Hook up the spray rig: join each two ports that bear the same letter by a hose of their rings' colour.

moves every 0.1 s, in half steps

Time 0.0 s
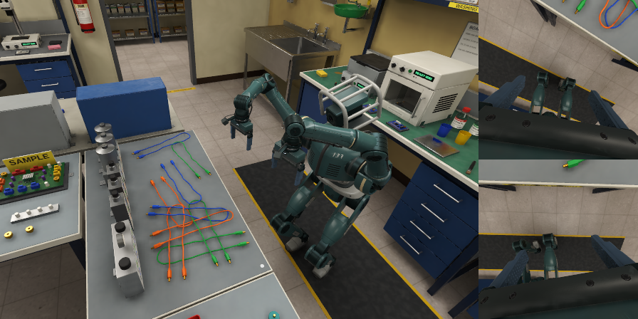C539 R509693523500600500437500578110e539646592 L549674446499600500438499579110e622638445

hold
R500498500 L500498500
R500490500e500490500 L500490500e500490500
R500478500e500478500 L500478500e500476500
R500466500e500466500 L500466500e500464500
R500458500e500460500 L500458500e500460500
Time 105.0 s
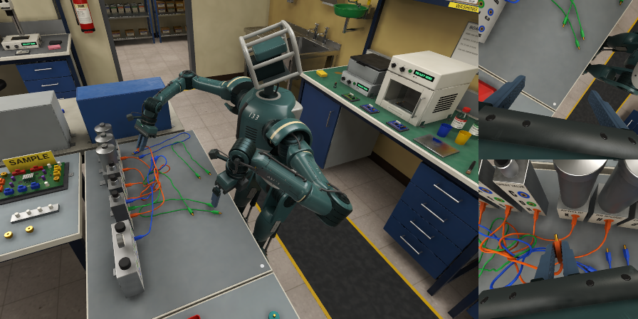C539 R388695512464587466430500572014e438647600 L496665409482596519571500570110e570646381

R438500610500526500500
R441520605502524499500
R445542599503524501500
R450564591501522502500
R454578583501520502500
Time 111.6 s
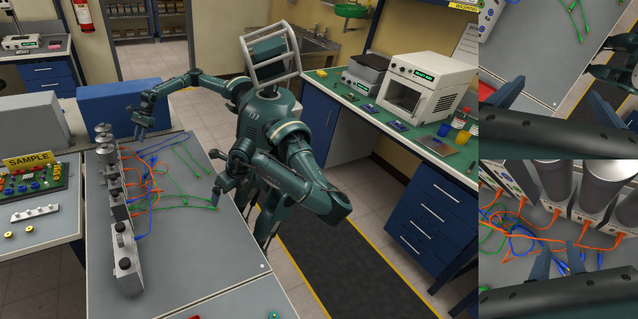C539 R385696526474585453412500548027e446648610 L496664409482596519571500570110e570646381

R604522423499440498500
R604522423500440500500
R605522425500440500500e479508472
R603522428501440497500e473506461
R602522429501440497500e469512452
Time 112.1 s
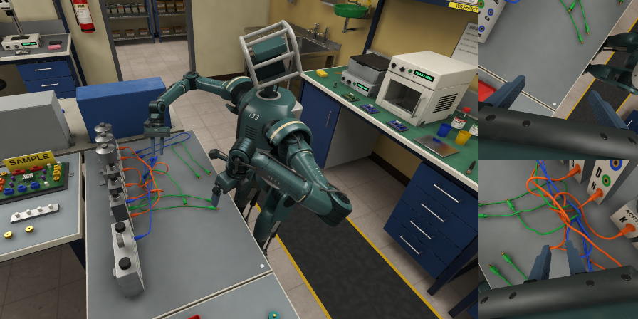C539 R413702507502585448400500495027e441651604 L496665409482597519571500570110e570646381

R604522430500440500500e469516443
R604522430500440500500e468516435
R602522430500440500500e467514427
R601524433500442500500e468516414
R601522433500442500500e472518406
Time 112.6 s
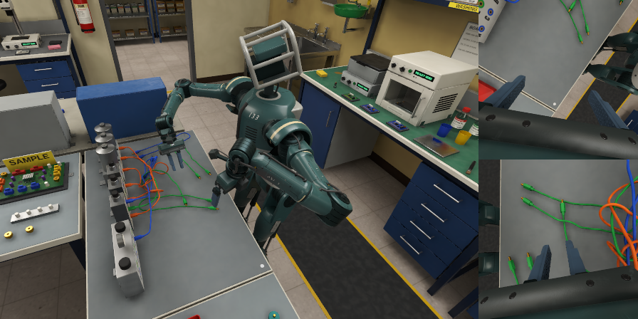C539 R440708488529586457417500444027e433655586 L496665409482597519571500570110e570646381

R599520434500442500500e477518396
R598526436501442502500
R596530437501444502500
R589536442500446500500
R577540448500452500500
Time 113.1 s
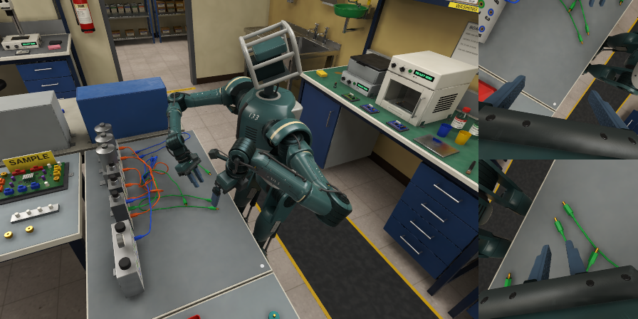C539 R465715472545586478456500410027e429661558 L496664409482597519571500570110e570646381

R556534462500466500500
R538524475500480500500e509508450
R517514489500490500500e504500477
Re502500493
hold
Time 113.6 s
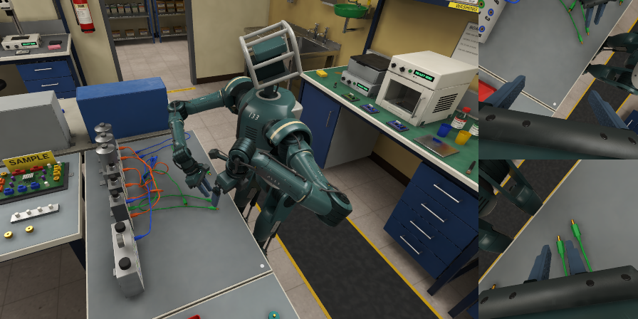C539 R474721466549586487474500403027e432664546 L496664409482596519571500570110e570646381

hold
R500516500500502500496
R502534499
R502546499501502502500
R502548499
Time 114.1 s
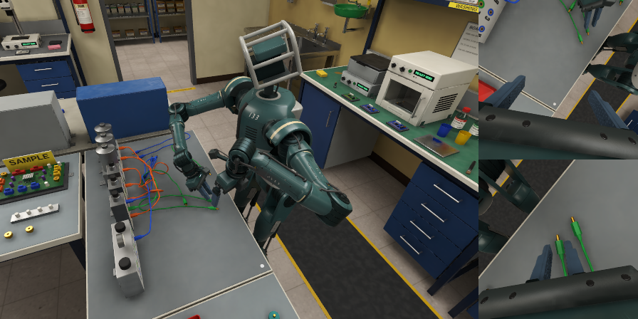C539 R474727466548587486473500404023e432667546 L496664409482596519571500570110e570646381

R500540500
R500528500
R500514500
hold
hold
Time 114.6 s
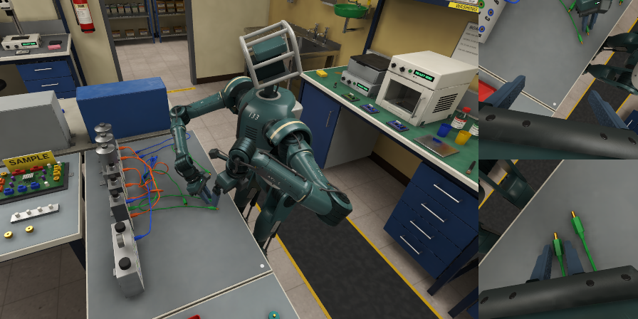C539 R474733466548587486473500404023e433671545 L496664409482596519571500570110e570646381

R500504500500500500477
hold
hold
hold
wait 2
R500488500
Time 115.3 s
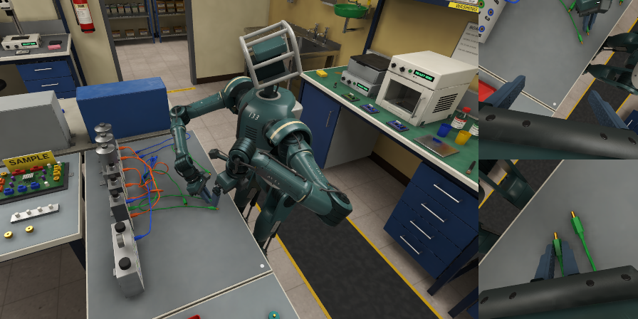C539 R474733466548587486473500404014e433671545 L496664409482596519571500570110e570646381

R496470501500502500500
R487440500498512501500e487464516
R477422502498522501500e481450530
R459412504500540500500
R441412509502556499500
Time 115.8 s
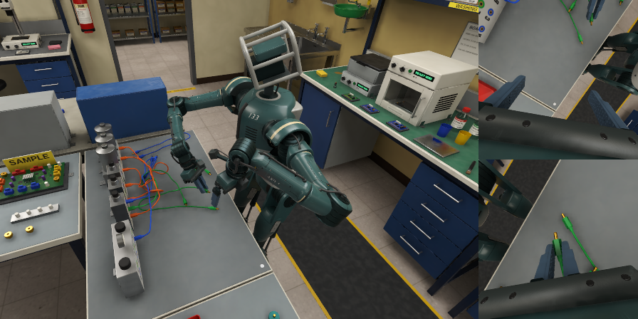C539 R468715466543587476452499412014e430662551 L496665409482596519571500570110e570647381

R429422511500566500500
R424438513500568500500
R421458512499570498500
R421472512499572498500e501468555
R420484515500572500500
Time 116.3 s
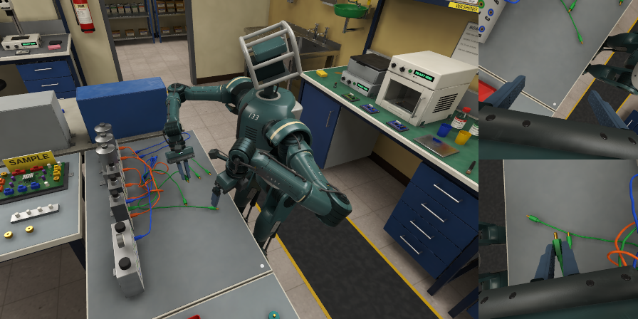C539 R448702470521586454410499457014e429652568 L496664409482596519571500570110e570647381

R421490516501572502500
R421494516500572500500
R420494519500572500500
R418494520500572500500
R420494521500572500500
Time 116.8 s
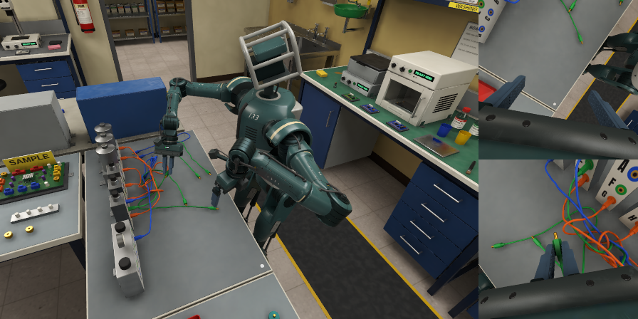C539 R427700474489586451402500520014e430648576 L496664409482596519571500570110e570647381

R421494523500572500500e501488502
R421496523500572500500e499486496
R422504525500572500500e498490488
R422516525501570502500e495504481
R424534524501568502500e496516472
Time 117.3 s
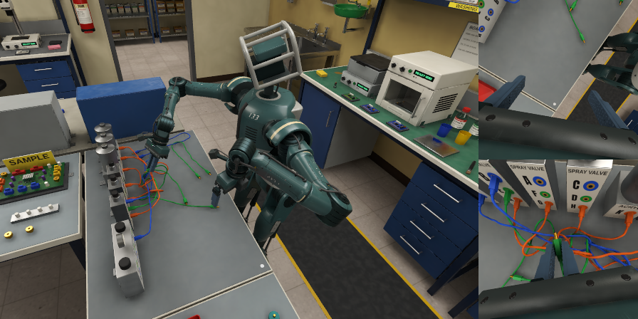C539 R406702480462586467434500575014e429646574 L496664409482596519571500570110e570646381

R428548520500562500500
R436554511500546500500
R445544501500530500500
R462530495500516500500
R476518494
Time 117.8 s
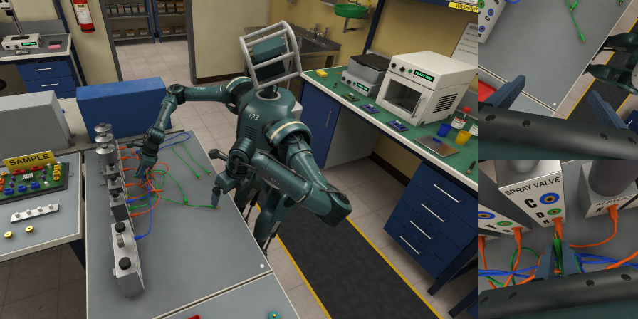C539 R392713482454587480461500592014e428652566 L496664409482596519571500570110e570646381

R490508495
hold
hold
R500500500
R496500500
R482498498498500505500
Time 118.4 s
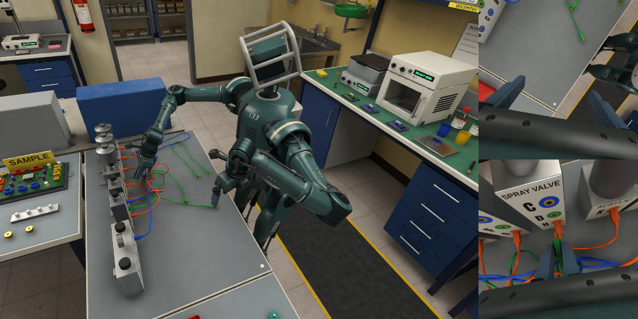C539 R390713481454586480460500592014e428653565 L496664409482596519571500570110e570646381

R471498496495500510500
R470498494
R475500494
R479500491
R480500492e499496485
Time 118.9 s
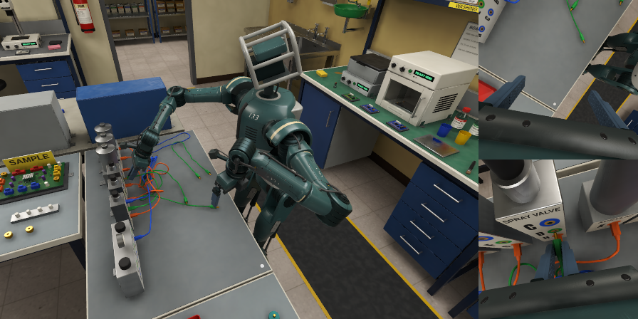C539 R384713479450584478460500592014e428654563 L496664409482596519571500570110e570646381

R480500492e500494487
R479500491499498503500
R472502489495498510500
R467502486494496513500
R463500486500500500500
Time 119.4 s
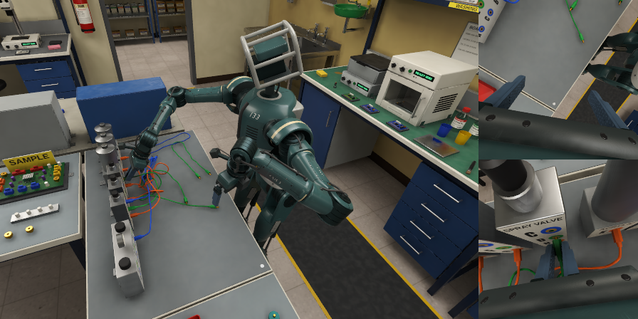C539 R381713479449583477459500591014e429654562 L497664409481596519571500570110e570646381

R460496483505506485500
R460498483501504497500
R467502486492498518500
R495506498501500497500
hold
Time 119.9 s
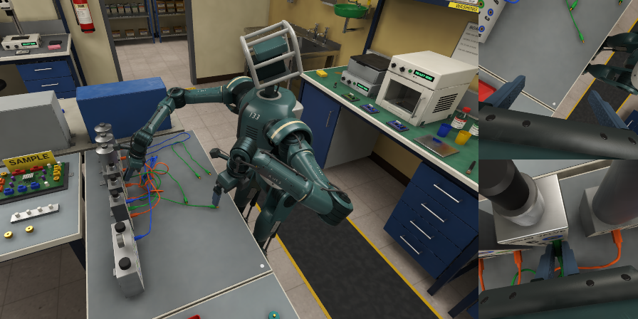C539 R380713478456588482461499592014e428654558 L496664409482596519571500570110e570646381

hold
hold
hold
R494506496498500501513
hold
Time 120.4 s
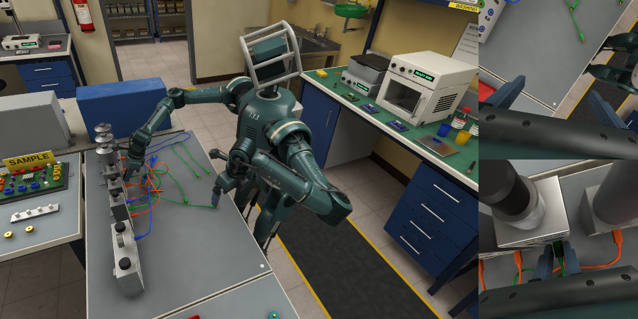C539 R380713478456588482461499592023e428653557 L496665409482596519571500570110e570646381

hold
hold
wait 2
R501498502
R506488504
R511474507
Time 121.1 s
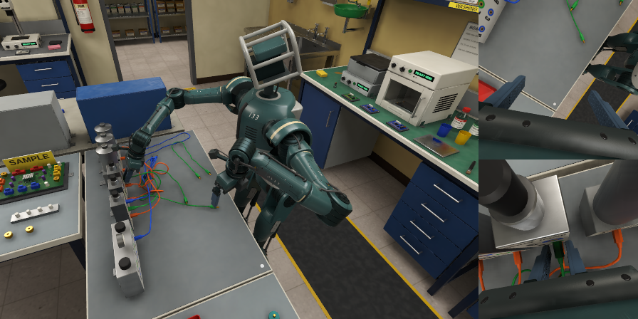C539 R380713478456588482461500592027e428653558 L496664409482596519571500570110e570646381

R520454514500506500500
R526440525500514500500
R526436542500530500500
R525444557500546500500e501464525
R522458566500560500500e502468523
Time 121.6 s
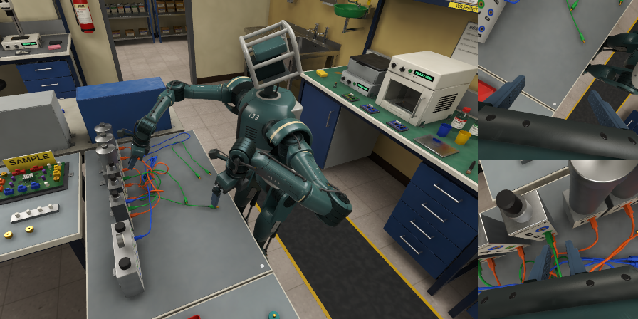C539 R386699486453588491480500598027e428646564 L496664409482596519571500570110e570646381

R521472573500568500500e502478516
R518488577500572500500
R516500577501572502500
R512510574501572502500
R510516569502572499500
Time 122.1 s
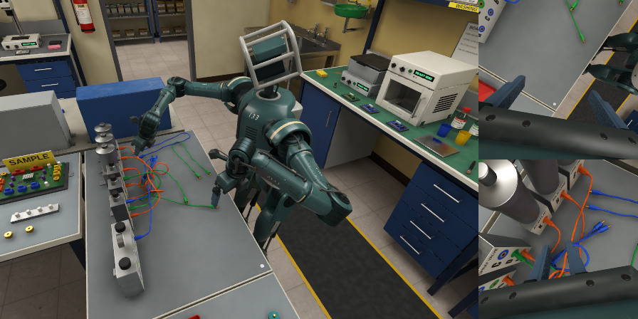C539 R390696506456588520542501591027e429644569 L496664409482596519571500570110e570646381

R508518567502572499500e500508500
R505520566501570502500 Le500500500
R505522566501570502500
R507528566501572502500e502504510 Le503494501
R509538565503572501500e502508510
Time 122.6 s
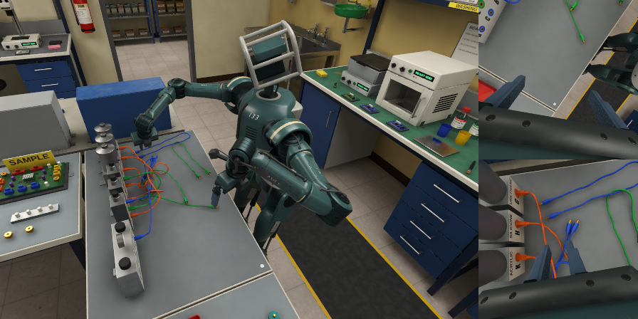C539 R392702523477587543588500547027e429646570 L496664409482596519571500570110e570646381

R508544561501570502500e500516513
R511558558500568500500 Le500500500
R509564554502562499500
R506552540502548499500
R505538526501530502500
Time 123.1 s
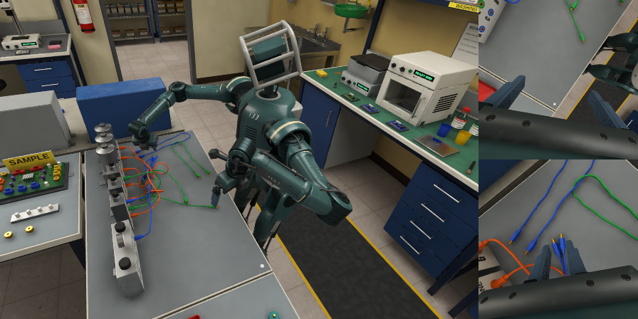C539 R394716538505587549600499492027e429653573 L496664409482596519571500570110e570646381

R502518512501514502500
R502506506500504500500
R500500500
hold
R500502500500500500485
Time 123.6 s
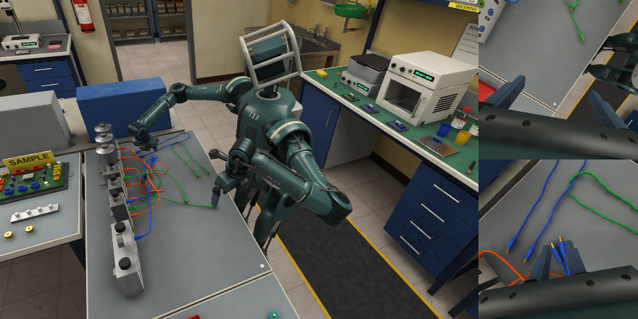C539 R395718539507587549599500485027e430654574 L496664409482596519571500570110e570646381

R502512512
R505524524500498500500
R506536534500496500500
R507544536500496500500
R507546525
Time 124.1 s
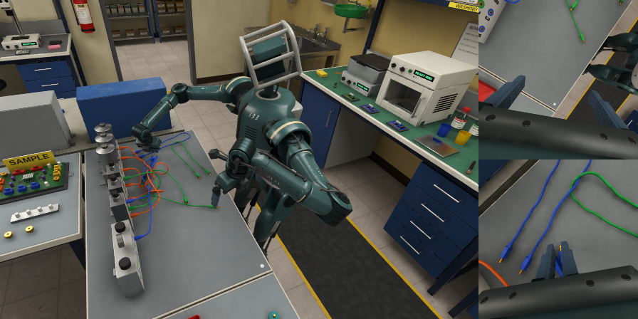C539 R396725545507587549599500487012e431657579 L496664409482596519571500570110e570646381

R502540512500498500500
R501532502
R500522500500500500509
R500514500
hold
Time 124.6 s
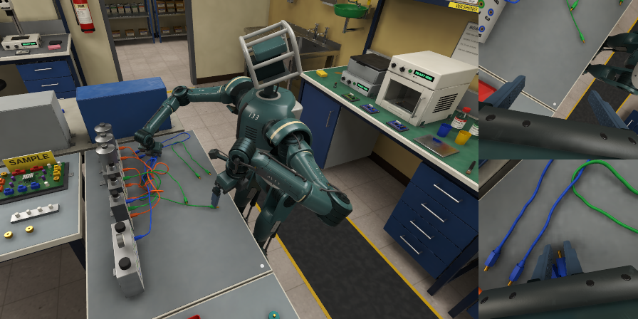C539 R396733547506587549599500487021e431661579 L496664409482596519571500570110e570646381

R500500500
hold
hold
R499500496
R498500484
R497500474
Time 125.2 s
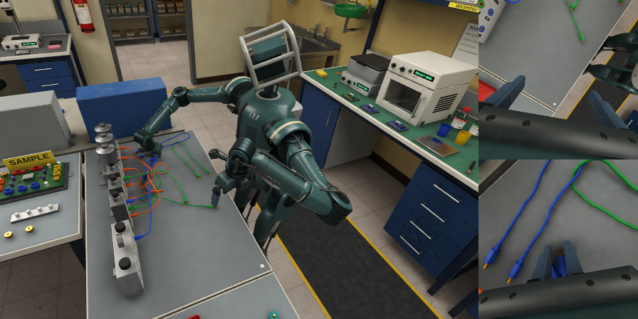C539 R396733545506587549599500487021e431661578 L496664409482596519571500570110e570646381

R496500467
R496500467
R497502474
R498506484
hold
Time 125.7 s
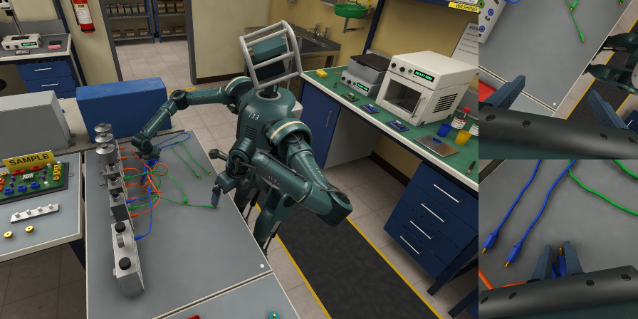C539 R395733539506587550599500487021e430662571 L496664409482596519571500570110e570646381

R499504498500498500500
hold
R499504498500498500479
hold
hold
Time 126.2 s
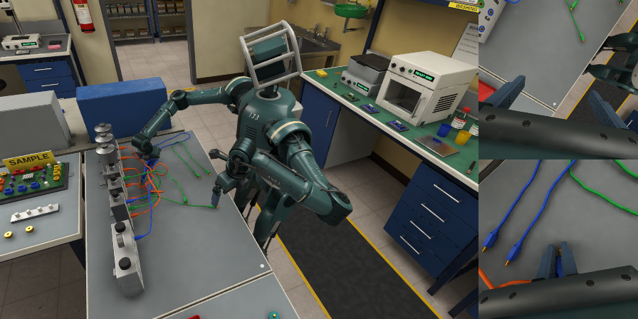C539 R395733538506586550599500488007e430662571 L496664409482596519571500570110e570646381

R500504500
hold
hold
hold
hold
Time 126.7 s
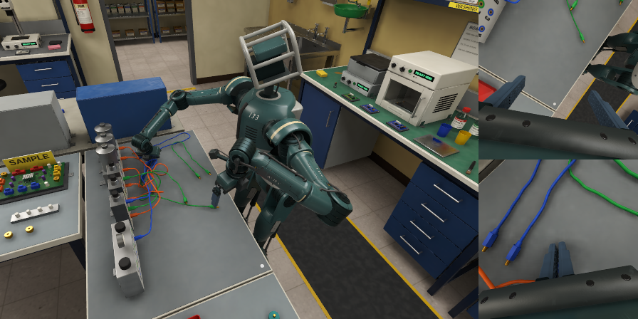C539 R395733538506587550599500488004e430662571 L496664409482596519571500570110e570646381

R500502500500500500519
R499498498
R499486498
R500470500500500500509
R499450503500502500500
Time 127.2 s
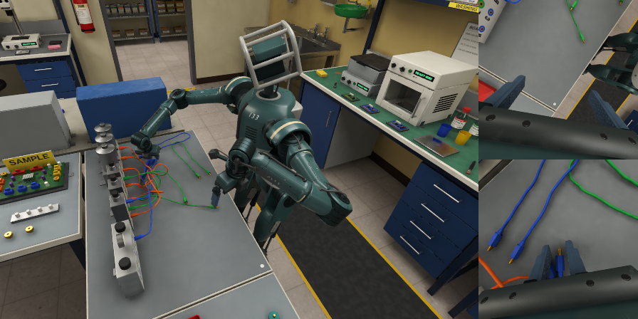C539 R395729538506587550599500488027e430661571 L496664409482596519571500570110e570646381

R498438505498504501500e498466518
R498444505498504501500
R498458505500504500500
R499480503
hold
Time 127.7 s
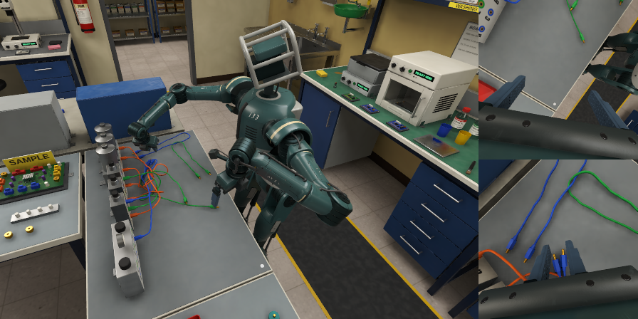C539 R395718539507587549599500485027e430655574 L496664409482596519571500570110e570646381

R500500500
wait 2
Re499482498
Re497462492
Re496456489 Le497504499
R500500500e498460488 Le496510501
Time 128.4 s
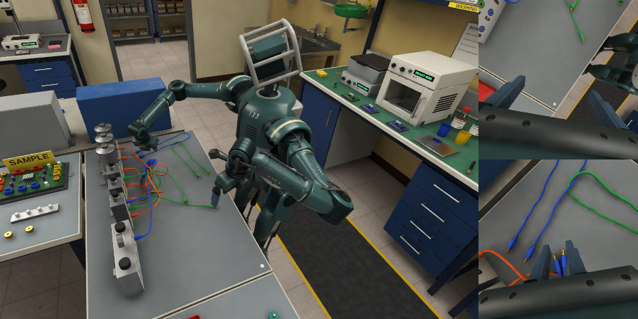C539 R395718539507587549599500485027e429649573 L496664409482596519571500570110e571645381

Re498458484
Re499456481
R498498501e501458480
R500506500500504500497e501470480
R506520498500512500500
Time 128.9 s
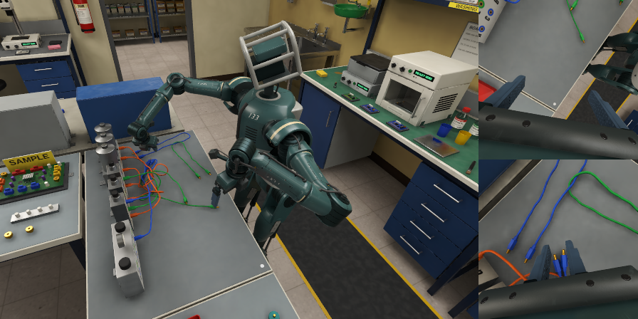C539 R395719539508587549599500484024e429639568 L496664409482596519571500570110e570647381

R511538494500518500500
R512550493500520500500
R509550495500516500500
R506544498
R504534499500504500500
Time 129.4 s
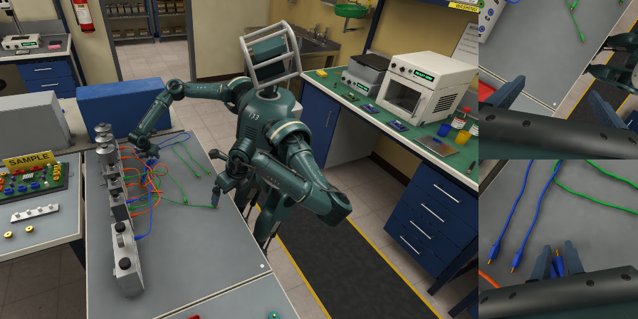C539 R397730538515587548596500471024e428646564 L496665409482596519571500570110e570646381

R508520497500504500500
R514508493500508500500e499498496
R529502485500516500500e499474481 Le500502500
R533502486500520500500e502450459
R524500489500518500500e505444451
